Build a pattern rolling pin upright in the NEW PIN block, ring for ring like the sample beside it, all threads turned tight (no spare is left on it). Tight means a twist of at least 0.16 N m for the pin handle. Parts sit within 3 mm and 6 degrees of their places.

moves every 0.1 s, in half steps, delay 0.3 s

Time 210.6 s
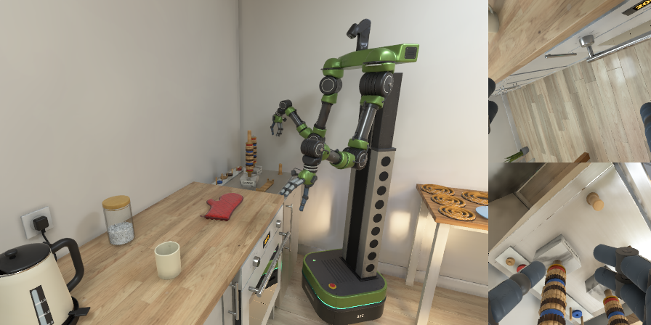C516 R560585751488599492555500416044t500469645i512530647m488530647e627588703 L551612500446574460559568544126t500575645i512426647m488426647e637584564

hold
R504492499
hold
hold
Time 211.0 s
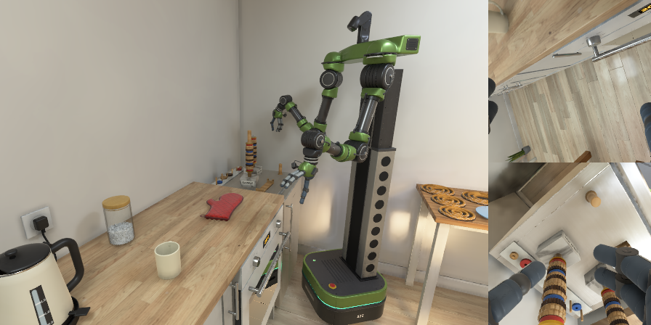C516 R559577751488599492555500416044t500469645i512530647m488530647e627579703 L551604500446574460559568544126t500575645i512426647m488426647e637575564

hold
hold
B500501500
B503506500
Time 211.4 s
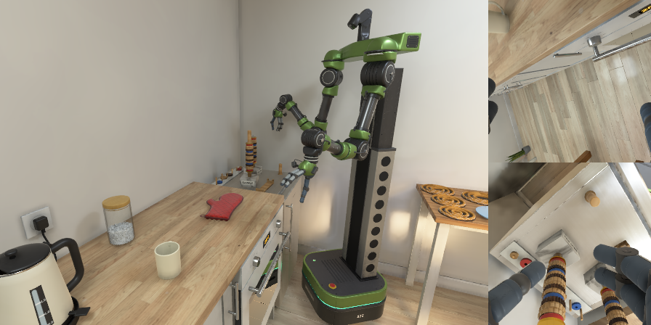C516 R560576751488599492555500416044t500469645i512530647m488530647e628578702 L551603500446574460559568544126t500575645i512426647m488426647e637574565

B507514500
L501500496 B512524500
B517534500
B521543500
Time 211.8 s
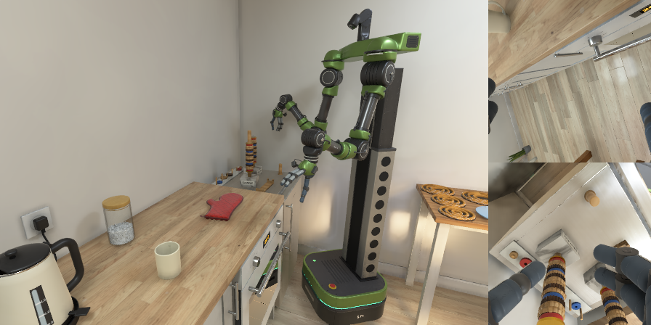C516 R560576751488599492555500416044t500469645i512530647m488530647e628578701 L551603500446574460559568544126t500575645i512426647m488426647e637574564

B524551501
B527556501
B529560501
B531562500
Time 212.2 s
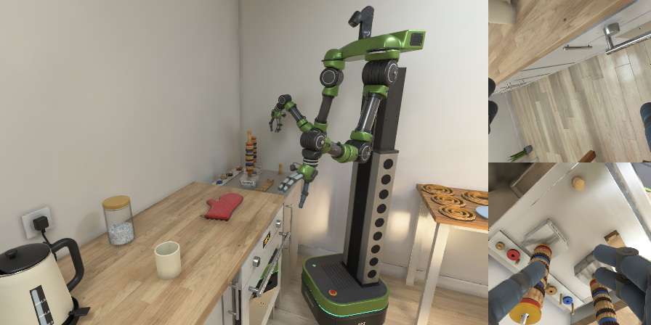C516 R555576734488599492555500416044t500469645i512530647m488530647e624578687 L546603483446574460559568544126t500575645i512426647m488426647e633573550

B531563500
B531563500
B529561500
B527557500
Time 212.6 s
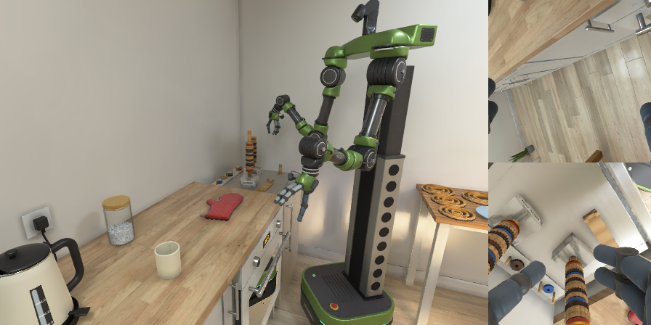C516 R548576710488599492555500417044t500469645i512530647m488530647e617578661 L540603459446574460559568544126t500575645i512426647m488426647e626574523

B524550501
B521544501
B518536500
B513527500
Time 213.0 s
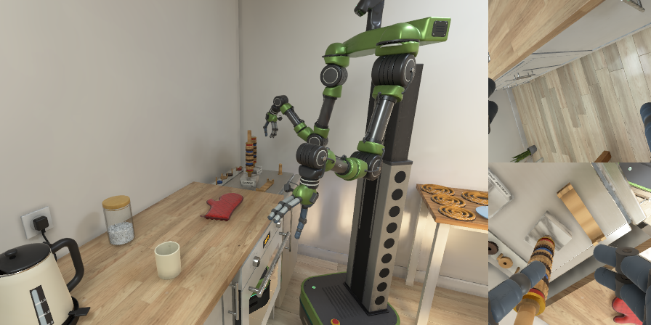C516 R540576679488599492555500417044t500469645i512530647m488530647e610578634 L532603428446574460559567545126t500575645i512426647m488426647e619574496

B508516500
B504507500
hold
hold
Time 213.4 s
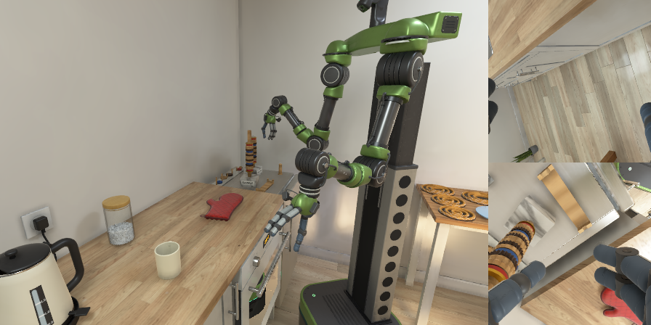C516 R536576664488599492555500417044t500469645i512530647m488530647e605578617 L528604413446574460559567545126t500575645i512426647m488426647e615574480

hold
hold
hold
R511514516502504500500
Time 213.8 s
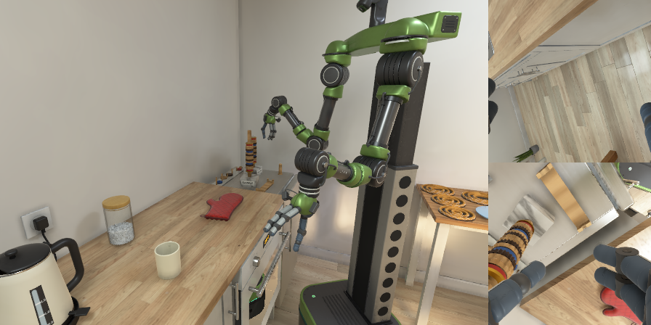C516 R536576664488599492555500417044t500469645i512530647m488530647e605578615 L528603413446574459559568544126t500575645i512426647m488426647e614574478

R523534542502510498500
R535560572502516498500
R543576591501518496500
R548584603503520495500
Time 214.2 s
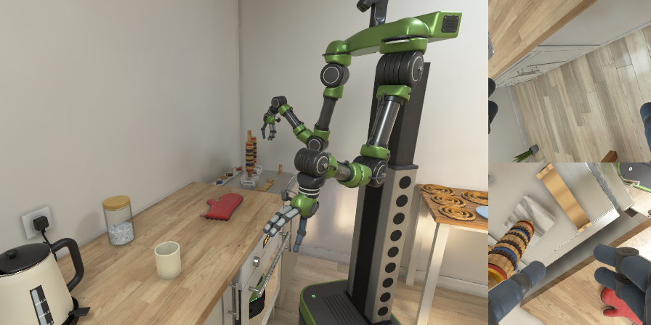C516 R537577665488599493554500416044t500469645i512530647m488530647e605578615 L528603412446574460559568544126t500575645i512426647m488426647e614574477

R550586604505522495500
R550586604505522495500
R550588602505522495500
R550588604503522493500
